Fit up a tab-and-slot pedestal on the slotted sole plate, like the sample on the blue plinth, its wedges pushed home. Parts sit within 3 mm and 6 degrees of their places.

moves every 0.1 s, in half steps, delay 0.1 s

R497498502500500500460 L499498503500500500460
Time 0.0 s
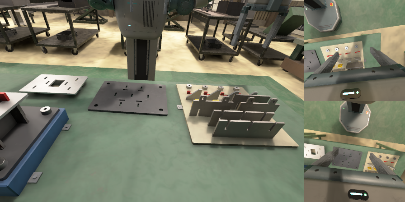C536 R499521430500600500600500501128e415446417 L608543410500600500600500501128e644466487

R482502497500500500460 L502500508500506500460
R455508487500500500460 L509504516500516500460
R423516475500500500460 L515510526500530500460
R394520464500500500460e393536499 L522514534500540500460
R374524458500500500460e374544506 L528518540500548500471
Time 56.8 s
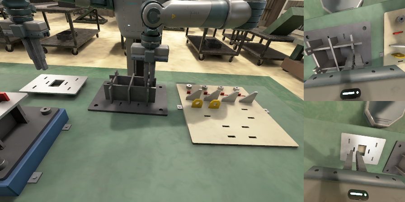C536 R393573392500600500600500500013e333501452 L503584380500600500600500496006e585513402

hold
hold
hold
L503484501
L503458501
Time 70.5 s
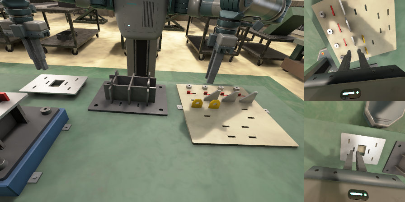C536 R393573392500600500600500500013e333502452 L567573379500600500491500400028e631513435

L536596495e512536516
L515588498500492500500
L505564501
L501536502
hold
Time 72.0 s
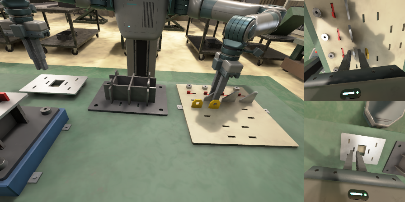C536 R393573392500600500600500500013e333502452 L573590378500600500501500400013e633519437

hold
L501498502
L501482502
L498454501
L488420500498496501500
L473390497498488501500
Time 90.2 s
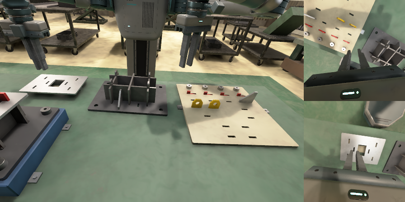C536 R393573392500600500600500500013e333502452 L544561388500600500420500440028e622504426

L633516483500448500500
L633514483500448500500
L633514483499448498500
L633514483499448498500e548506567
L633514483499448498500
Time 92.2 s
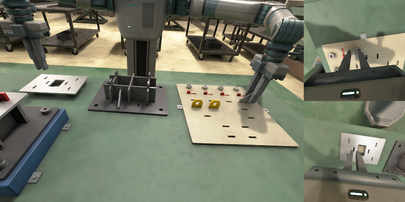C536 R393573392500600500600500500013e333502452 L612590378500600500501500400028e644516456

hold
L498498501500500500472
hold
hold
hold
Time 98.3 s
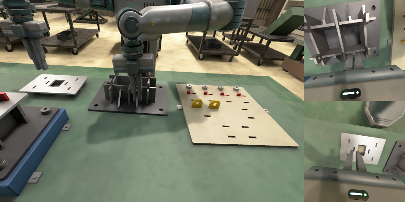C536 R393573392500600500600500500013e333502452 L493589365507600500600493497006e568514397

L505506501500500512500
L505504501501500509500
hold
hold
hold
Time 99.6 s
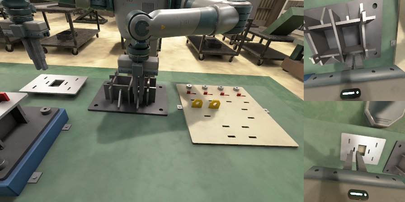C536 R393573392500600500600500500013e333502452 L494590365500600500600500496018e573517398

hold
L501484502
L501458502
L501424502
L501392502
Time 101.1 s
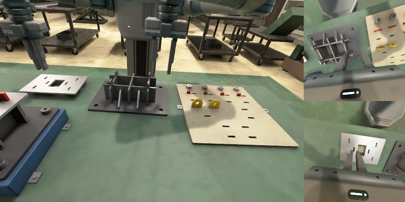C536 R393573392500600500600500500013e333502452 L519565381499600499599500487045e601503410

L610560575502512499500
L609562573502512499500
L607564572502512499500
L606568571502512499500
L594568563500510500500
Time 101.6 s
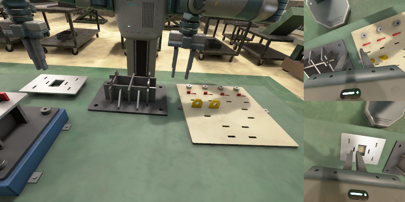C536 R393573392500600500600500500013e333502452 L540577394500600499598500479045e622511425

L577568553500508500500
L554564538500506500500
L532560523e520524527
L513546511
L505530504
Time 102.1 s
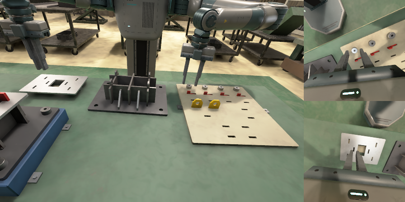C536 R393573392500600500600500500013e333502452 L552590402500600499597500475045e631517435

hold
hold
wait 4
L498498501
hold
hold
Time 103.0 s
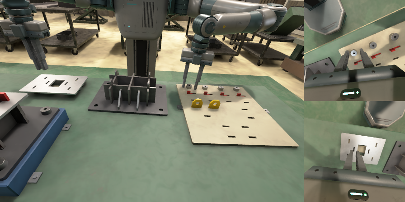C536 R393573392500600500600500500013e333502452 L552593403500600500597500475045e631518435

hold
L501498502500500500460
L501498502500500500460
L501498502500500500466
L501498502
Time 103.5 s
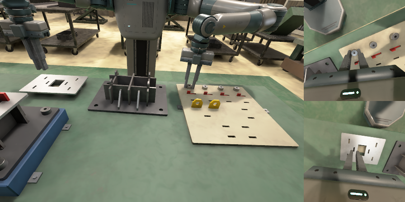C536 R393573392500600500600500500013e333502452 L552593402500600500597500475024e631518435

L499492503
L497470502
L488440503500502500500
L460416502501504502500
L428404503501506502500
L395410503502510503500
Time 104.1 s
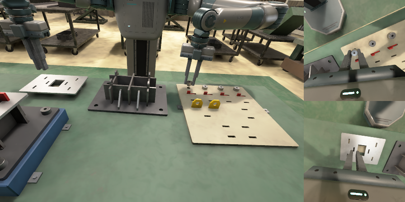C536 R393573392500600500600500500013e333502452 L549584403499600500596501474024e628513431

L376422502502512503500
L363436503502512503500e392458405
L356444503502512503500
L352452505503514505500
L352458505503514505500
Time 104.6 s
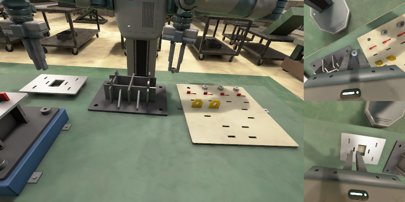C536 R393573392500600500600500500013e333502452 L524570402498600501594502467024e607505413

L352462505501514506500
L351462503501514506500
L350464504501514506500
L350468504501514506500
L348476505501514506500e359486459
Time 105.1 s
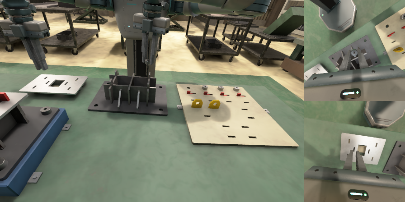C536 R393573392500600500600500500013e333502452 L495563403495600503590506458024e580501401

L348484505501514506500e361490467
L350502504501512506500
L356524503501512506500
L375558503499510505500
L400590503499510505500
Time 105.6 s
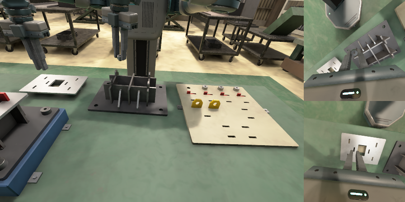C536 R393573392500600500600500500013e333502452 L466563403493600506586509450024e553502396

L437614502
L467622503
L489608502
L499586503
L502554503
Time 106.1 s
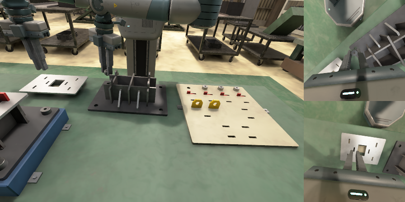C536 R393573392500600500600500500013e333502452 L455584404491599506584511447024e546516395

hold
hold
hold
hold
hold
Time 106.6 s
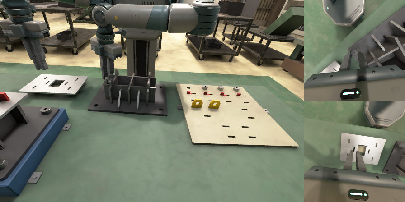C536 R393573392500600500600500500013e333502452 L455589404491599505584510447024e546519395

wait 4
L503504501e500500500
L503510501e500502500
L503512501
L501510502
L503504501
L504502500
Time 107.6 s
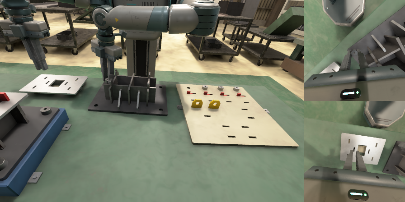C536 R393573392500600500600500500013e333502452 L455591403491599505584511447024e546519395

L506500499
L507500500
L507500500499500498500
L509500499498500497500
L507502500495500491500
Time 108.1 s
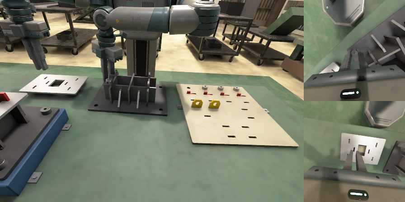C536 R393573392500600500600500500013e333502452 L455591403491599505584511447024e546519395

L505504501493500488500
L504506502492500486500
L502508503492500486500
L501506502493500488500
hold
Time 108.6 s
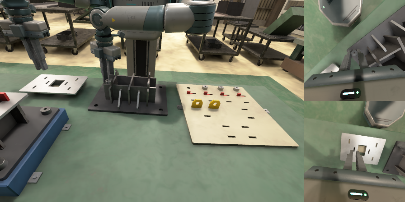C536 R393573392500600500600500500013e333502452 L455593403497600501585503447024e541517395

hold
hold
hold
L504498502500500500515
hold
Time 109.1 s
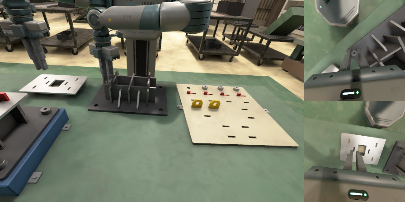C536 R393573392500600500600500500013e333502452 L455593403500600500585500447032e539517395

hold
L501498502
L501482502
L501454502
L501416502
L504382502
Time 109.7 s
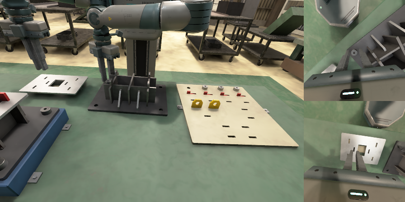C536 R393573392500600500600500500013e333502452 L455590403500600500585500447039e540514395

L513362502
L532356503e528412505
L562374503500502500506e559424505
L599406503500506500500e595440508
L629446504500508500500e623472510
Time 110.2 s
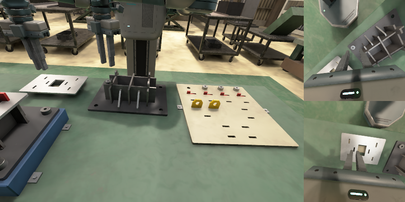C536 R393573392501600500600499500013e333501452 L461565403500600499584500446045e548498396

L647480503500508500500e640496514
L654504503502508499500e650516520
L654516503502508499500e652524527
L656522502502508499500e651526537
L656522502501508497500
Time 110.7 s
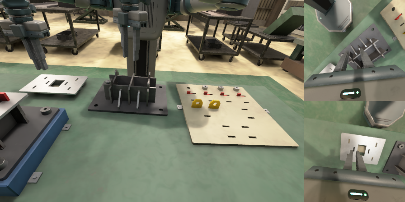C536 R393573392500600500600500500013e333502452 L488562403499600500581501442045e577500400

L657524504499508498500
L657524504499508498500
L657524504500508500500
L657524504502508499500
L656522502502508499500
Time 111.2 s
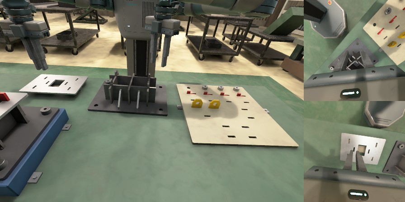C536 R393573392500600500600500500013e333502452 L519567403499600499578500437045e606505413

L656522502501508497500
L656524502499508498500e620518611
L655524505499508498500
L653532504499508498500
L650544503499508498500
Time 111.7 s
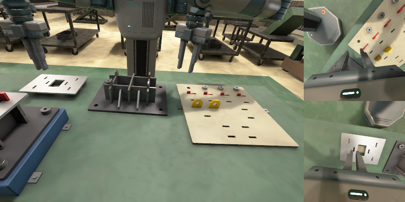C536 R393573392500600500600500500013e333502452 L549572403499600500574500433045e631509435

L631564503502508499500
L605586502
L571594503
L540588502499502498500
L517566502
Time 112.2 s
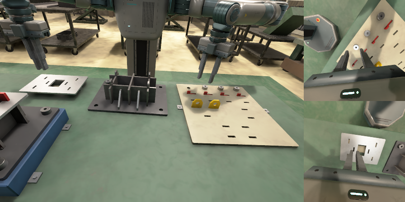C536 R393573392500600500600500500013e333502452 L570586403499600501571501430045e641517450

L505538501
hold
hold
hold
hold
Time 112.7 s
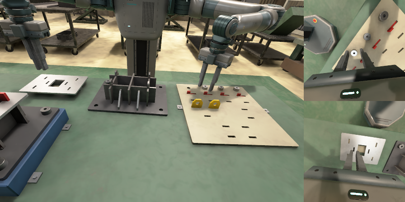C536 R393573392500600500600500500013e333502452 L572593403500600500571500430045e642519451

hold
hold
L498498501
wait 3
L499498503500500500460
L499498503500500500460
L499498503500500500472
hold
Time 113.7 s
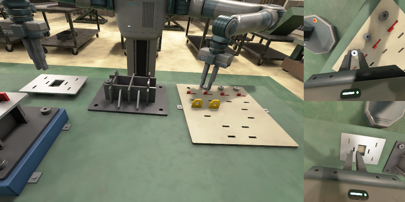C536 R393573392500600500600500500013e333502452 L572593403500600500571500430024e641519451

L498494501
L498470501e496484493
L495440499e498470492
L478406494
L458386487
L431386477
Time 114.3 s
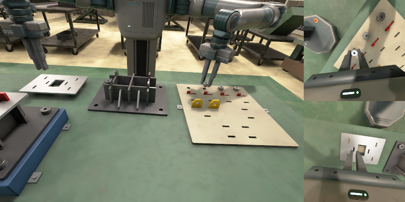C536 R393573392500600500600500500013e333502452 L570584402500600500571500430024e640514448

L410396469503502501500
L390414462504502502500
L376430458e411462390
L368448456502502503500e399466390
L363462455e392470394
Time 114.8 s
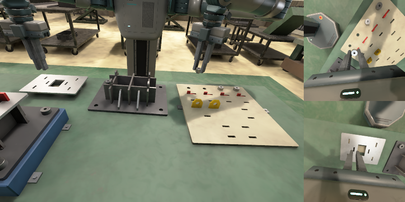C536 R393573392500600500600500500013e333502452 L551566395499600501571502429024e626506429

L360472454502502503500
L359478452
L359482452502500503500
L359484452502502503500
L359484452
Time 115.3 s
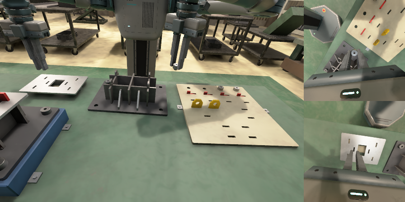C536 R393573392500600500600500500013e333502452 L524561386498600504570504429024e602502411

L359484452500502504500e368490435
L359484452500502504500e366488444
L359486452e364486452
L361488451500500504500
L361490451500500504500
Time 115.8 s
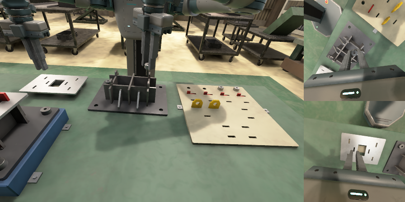C536 R393573392500600500600500500013e333502452 L496558376496600505569507428024e576500400

L361498451502500503500
L362510453502502503500
L367530454
L373550456500502504500
L392576461e378546497
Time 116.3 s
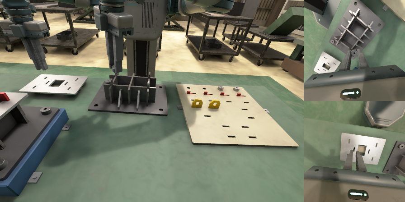C536 R393573392500600500600500500013e333502452 L469560367495600508568509428024e547503395

L410600469e400554503
L439616478
L465622488
L484606493
L496582498
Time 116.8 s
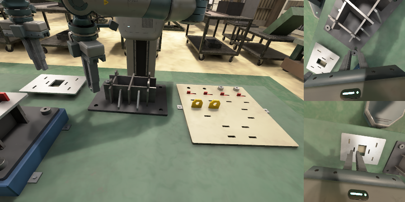C536 R393573392500600500600500500013e333502452 L454580361494599508568510427024e534514396

L501550502
L502526503
hold
hold
hold
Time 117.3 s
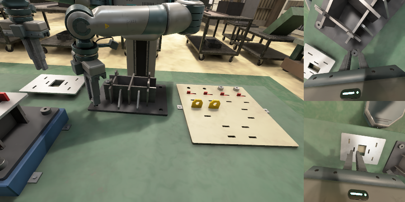C536 R393573392500600500600500500013e333502452 L453589361493599508568510427024e533518396

hold
hold
hold
L504496502
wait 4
Re503494494 L504504502
L504510502
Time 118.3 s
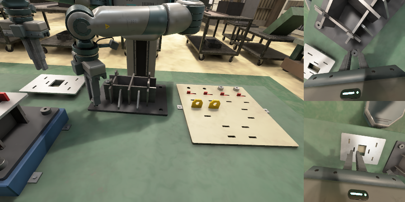C536 R393573392500600500600500500013e333502452 L453589361493599508568510427024e534518396

L504512502
L502512503
L503506501
L504500500
L504498500
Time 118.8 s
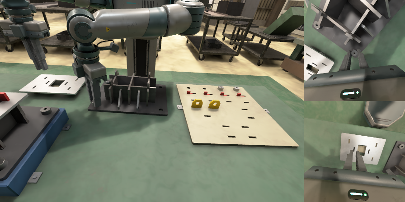C536 R393573392500600500600500500013e333501452 L454591361493599507568510427024e534519396

L506498499
L505498497
L505500497496500498500
L506502499493500495500
L504504500491500492500
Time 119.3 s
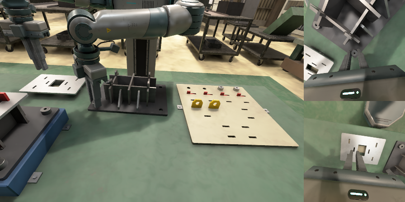C536 R393573392500600500600500500013e333501452 L454591361493599507568510427024e534519396

L501506502488500491500
L502508503489500488500
L502506503491500492500
L502502503
hold
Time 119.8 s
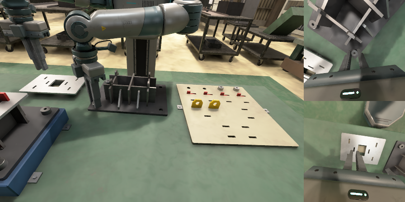C536 R393573392500600500600500500013e333501452 L454593361499600501568501427024e532518396

hold
hold
L502498503500500500515
hold
hold
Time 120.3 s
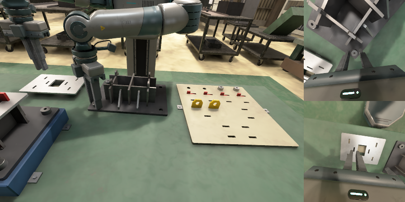C536 R393573392500600500600500500013e333501452 L454593361499600500568500427039e532518396

L501498502
L501482502
L501454502
L505416504
L512384505e508436498
L529368511e524422498
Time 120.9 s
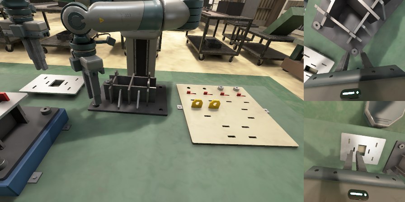C536 R393573392500600500600500500013e333501452 L454583361499600500568500427039e532512396

L555370519500502500500
L586390529500504500506
L613414536500506500500
L631444542502506499500
L642468545502506499500e640482511
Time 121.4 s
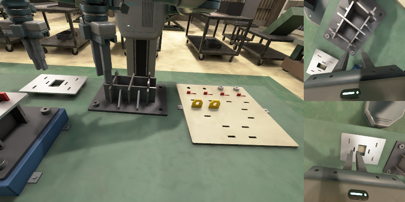C536 R393573392500600500600500500013e333502452 L470563366499600499566500425045e550500396

L645488548502508499500
L648500548502508499500
L649510550502508499500
L651516549502506499500
L651518549502506499500
